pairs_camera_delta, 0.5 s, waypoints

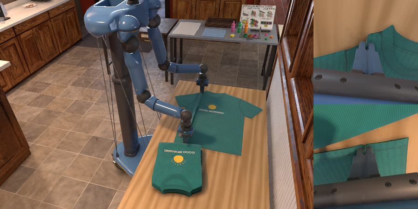R 193 250 1727, 5 81 58, -95 -14 27, 4. L 388 -109 2212, 5 81 58, 95 14 -27, 4. Base. Camera 2034, -4 -81 -58

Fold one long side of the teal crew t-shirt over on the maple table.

R: position x=+3 y=-14 z=-13 rotation rx=-0.2 ry=+0.3 rz=-0.4 grip=-4 | L: position x=+3 y=-15 z=-11 rotation rx=+0.0 ry=+0.2 rz=-0.3 grip=+1 | base forward=+0 left=+0 turn_left=+0.0
